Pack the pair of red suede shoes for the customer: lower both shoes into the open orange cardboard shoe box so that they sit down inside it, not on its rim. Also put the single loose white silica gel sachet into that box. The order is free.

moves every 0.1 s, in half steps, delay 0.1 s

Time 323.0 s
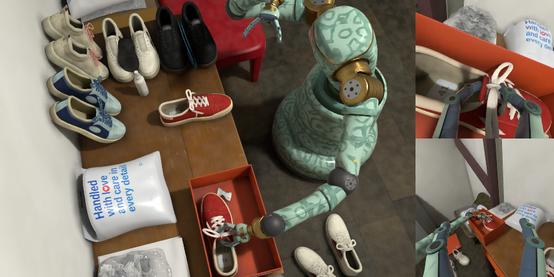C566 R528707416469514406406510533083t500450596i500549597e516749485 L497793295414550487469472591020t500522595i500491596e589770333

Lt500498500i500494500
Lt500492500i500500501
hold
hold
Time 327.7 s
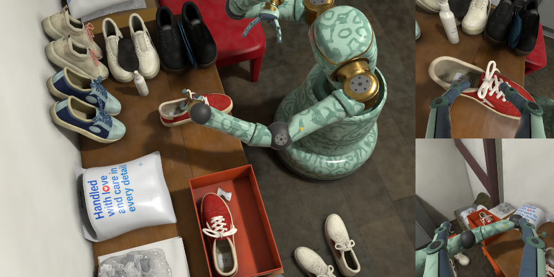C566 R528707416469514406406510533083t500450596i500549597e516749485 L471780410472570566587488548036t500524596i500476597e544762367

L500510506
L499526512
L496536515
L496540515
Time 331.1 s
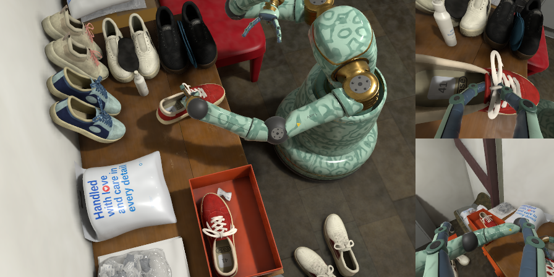C566 R528706416469514406406510533083t500450596i500549597e515749485 L469781415472570566587488549008t500518597i500499595e542762372

L504470501i500521485
Lt500480491i500523483
hold
Lt500478490i500525481
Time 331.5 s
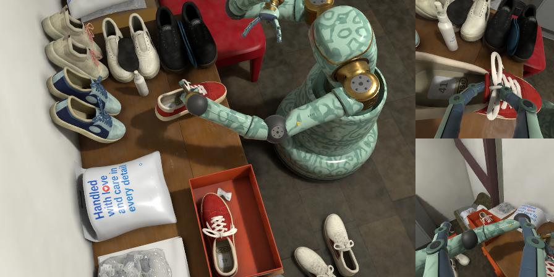C566 R528707416469514406406510533083t500450596i500549597e516749485 L469776415472570566587488548008t500517596i500498595e541759371

L503492497t500477489i500525480
L505474489500496500500t500477488i500526478
L510456476500490500500t500476487i500528476
L516454455499482498500t500475486i500529474e514498469
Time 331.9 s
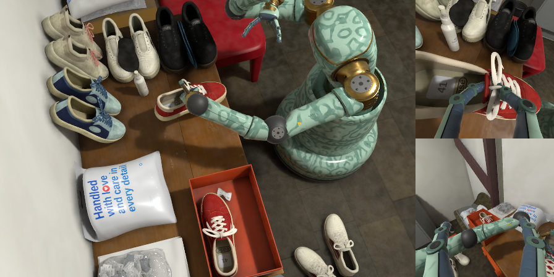C566 R528707416469514406406511533083t500450596i500549597e516749485 L469773414471570566586488550007t500517596i500498596e541758370

L521462435499474496500e522504454
L526472422499468496500t500474485i500530471
L531476413499466496500
L535478412499466496500t500473483i500531468
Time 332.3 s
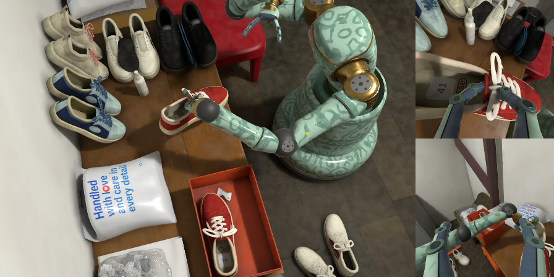C566 R528707416469514406406511533083t500450596i500549597e515749485 L473766401462571559575487565007t500516596i500498595e546758360

L538480411499466496500t500472482i500532467
L538480409499466496500t500471482i500532466
L538482409499466496500t500471481i500533464
L538484409499466496500t500470480i500533462
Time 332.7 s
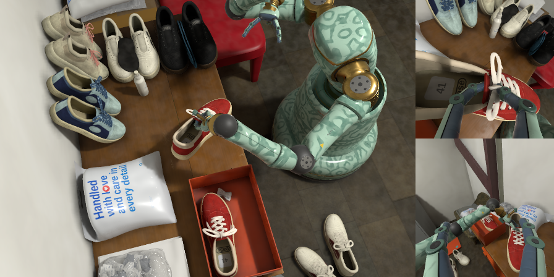C566 R528707416469514406406510533083t500450596i500549597e515749485 L481762379449573545553485584007t500516596i500498595e557758346

L540484409499466496500t500470479i500534461
L542484410499468496500t500469478i500534459
L542486410499468496500
L542486410499468496500
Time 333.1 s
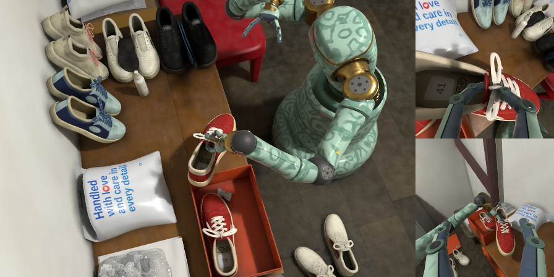C566 R528707416469514406406510533083t500450596i500549597e515749485 L490759358441575531529484594007t500516596i500498595e569756336

L544488410499468496500
L545488413499468496500
L547490413497470495500
L549490415497470497500
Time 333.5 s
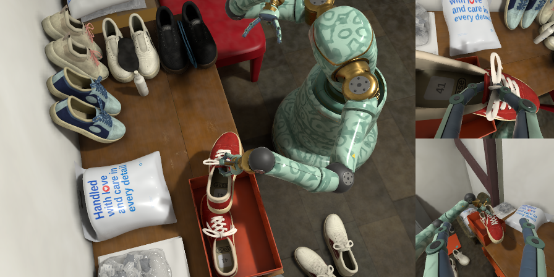C566 R528707416469514406406510533083t500450596i500549597e515749485 L499758338438577515505485599007t500516596i500498595e580754330

L549490415499470498500
L551492416499470496500
L550492418499470496500
L548494428499474498500
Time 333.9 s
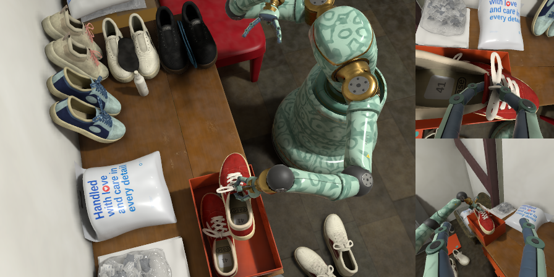C566 R528707416469514406406510533083t500450596i500549597e515749485 L508757321438579502485486598007t500516596i500498595e591750327

L540496440499478498500
L524496465501486498500
L509494490
hold
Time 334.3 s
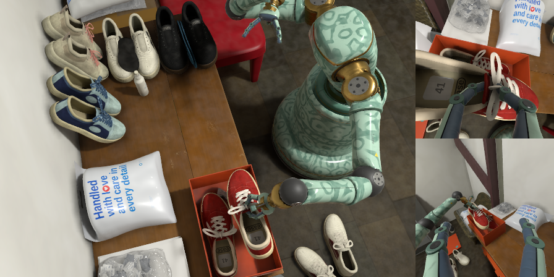C566 R528707416469514406406510533083t500450596i500549597e515749485 L516756307441580492469487594007t500516596i500498595e598748325

hold
Li500534460
hold
L501496504
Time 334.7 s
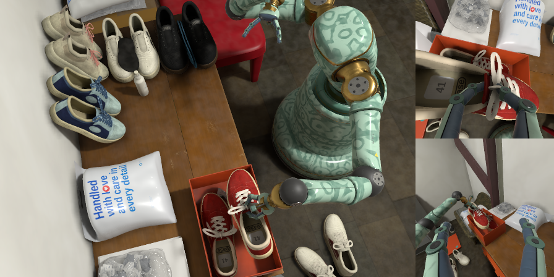C566 R528707416469514406406510533083t500450596i500549597e516749485 L516756307441580492469487594007t500516596i500498595e598748325

L500496506
hold
hold
hold
